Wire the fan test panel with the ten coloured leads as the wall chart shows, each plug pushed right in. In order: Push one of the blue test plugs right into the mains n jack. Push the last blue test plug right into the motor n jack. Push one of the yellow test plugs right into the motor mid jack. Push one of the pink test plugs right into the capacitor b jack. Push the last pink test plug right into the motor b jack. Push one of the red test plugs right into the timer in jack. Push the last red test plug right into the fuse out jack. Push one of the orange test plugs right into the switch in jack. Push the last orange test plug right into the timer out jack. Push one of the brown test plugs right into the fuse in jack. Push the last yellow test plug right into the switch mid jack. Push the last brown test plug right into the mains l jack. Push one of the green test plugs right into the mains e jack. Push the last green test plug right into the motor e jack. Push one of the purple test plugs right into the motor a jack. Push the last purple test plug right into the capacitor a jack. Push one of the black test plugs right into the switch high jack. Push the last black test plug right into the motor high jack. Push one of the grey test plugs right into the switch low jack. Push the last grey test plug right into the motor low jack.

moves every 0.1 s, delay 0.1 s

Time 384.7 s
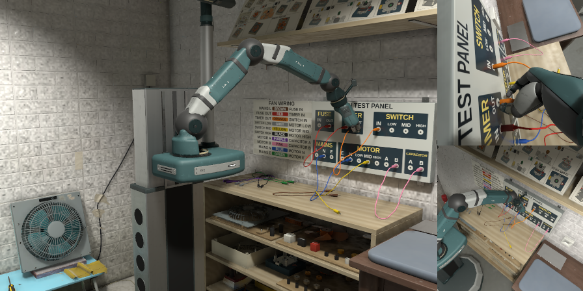C507 R643534659547552571521572434009t515530624i515564625m506543571e530460614

R495501497498493491500t500501500i500499500m500500502
R494501496498492488500m500500502
R494502495497492487500m500501502
R494502496497493488500
R494502497497494490500
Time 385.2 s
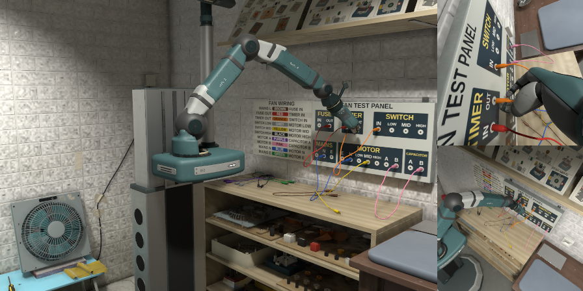C507 R641534657547546575543563435007t515531624i515563626m506543574e526457612

R496501497497495491500
R498500498498497495500
R499500499
hold
Rt500504500i500496500
Rt500505500i500495500
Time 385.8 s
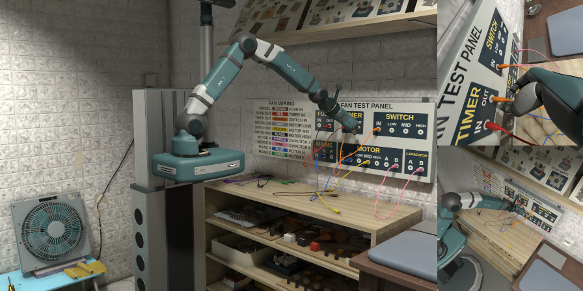C507 R639535656547544577553556436008t515531624i515563626m506544574e523455611

Rt500505500i500495500
Rt500505500i501494500
R500500500500500499500t500505500i501494500
Rt500505500i501494500
R500500500500500500500t500503499i500496499
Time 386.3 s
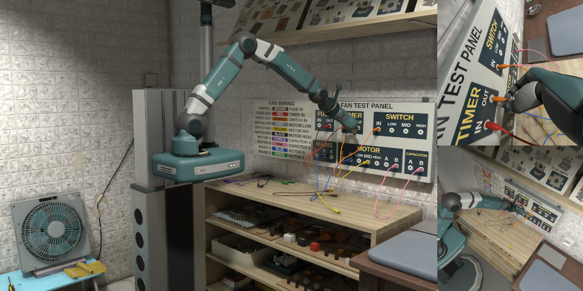C507 R639535656547544577553555436000t515537625i516556626m506544574e524455611

Rt501514496i502485495m500500498
Rt502522492i504477491m500500497
Rt502524491i504479491m500500497
Rt503527490i504477490m500500497
R501500501t503526490m500500497
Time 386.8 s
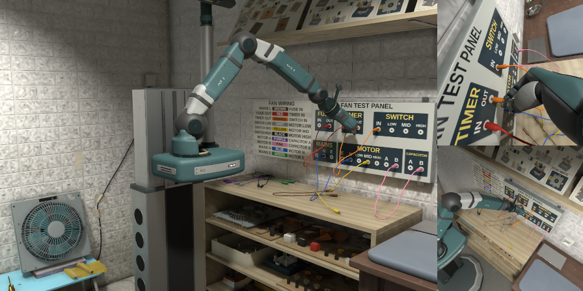C507 R639535656547544577553555436000t515537625i517552626m506544572e523455611

R501500501m500500497
R502499502m500500497
R503499504t504523492i503482492m500500497
R505500506t504520494i502486494m500500497
R506501507500499500500t503513497i501492497
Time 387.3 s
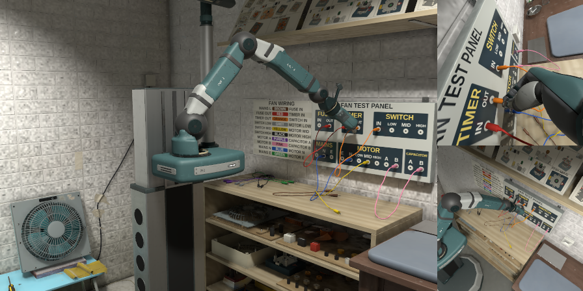C507 R640534656547544576553556436000t513540625i517547624m507544567e524455611

R508502509t503510498i501494498m500500501
R509502510m500500502
R509503511500499500500i501493497m500500503
R509504511
R509505510m500500502
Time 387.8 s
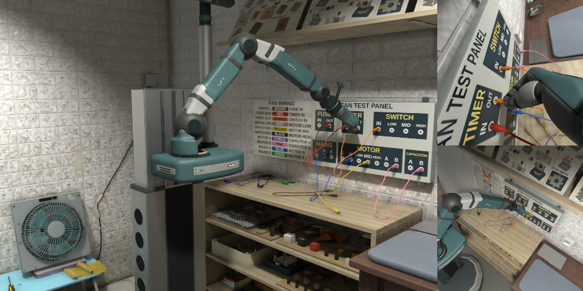C507 R641532657547544577553555436000t508544624i517550625m507544567e525456612

hold
hold
Rt508508498i500498499
R502503498t508511497i500498499
R501501497t508512497i500497499m500500499
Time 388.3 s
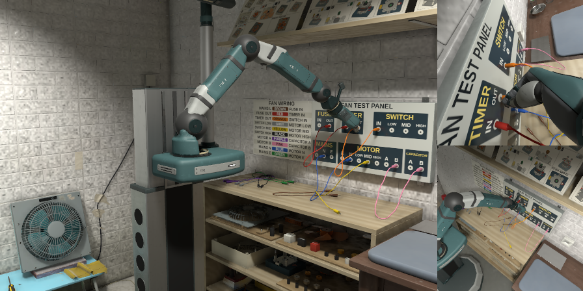C507 R643534660546544577554555436000t507543624i518541622m506544569e526457613

Rt509513496i501496498
Rt509514496i501496498
Rt509515496i501495498m500500499
Rt509516495i501494497m500500498
Rt509517495i501493497
